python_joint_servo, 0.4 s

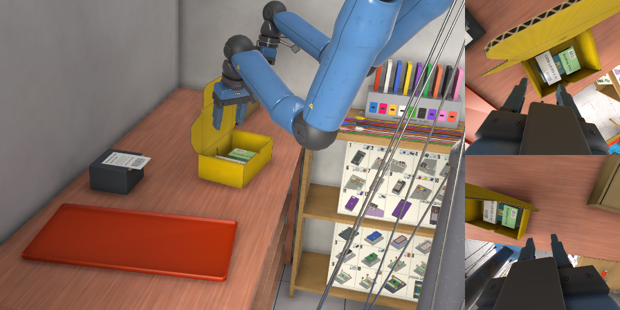R joints 2 31 81 10 -109 -41, 620 -196 212, 5 16 -99, 68 -73 -8, 35. L joints -16 13 103 3 -102 -4, 530 71 181, 21 -12 -97, -36 -93 3, 60. Torso joints 774. Base. Camera -334 1136 725, 56 -71 -43, -77 -64 4
right.servo_j([0.028, 0.548, 1.407, 0.167, -1.903, -0.711])
right.gripper.move(0.035)
left.servo_j([-0.286, 0.227, 1.793, 0.056, -1.779, -0.065])
left.gripper.move(0.060)
torso.move(0.774)
base.move(0.000, 0.000, 0.000)

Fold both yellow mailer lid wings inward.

right.servo_j([0.030, 0.651, 1.243, 0.296, -1.903, -1.306])
left.servo_j([-0.072, 0.289, 1.805, 0.279, -1.902, -0.812])
left.gripper.move(0.054)
